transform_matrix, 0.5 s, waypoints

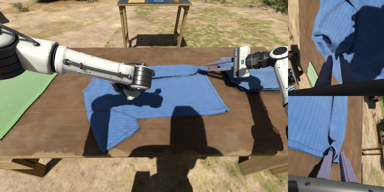R 697 -352 854, 57 59 -58, 69 5 73, 20. L 563 141 851, 57 51 -64, -47 -44 -77, 20. Base. Head 0 49. Camera 148 0 1245, 66 0 -75, 0 -100 0
right matrix: -0.455 0.686 0.568 0.697 0.808 0.049 0.588 -0.352 0.375 0.726 -0.577 0.854; gripper: 0.020
left matrix: 0.674 -0.471 0.569 0.563 -0.739 -0.435 0.515 0.141 0.005 -0.767 -0.641 0.851; gripper: 0.020
base: 0.000 0.000 0.000
head: 0.000 0.850

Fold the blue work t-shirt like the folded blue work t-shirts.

right matrix: -0.456 0.687 0.566 0.674 0.806 0.049 0.589 -0.376 0.377 0.725 -0.576 0.878
left matrix: 0.673 -0.471 0.570 0.539 -0.739 -0.434 0.515 0.120 0.004 -0.768 -0.641 0.877
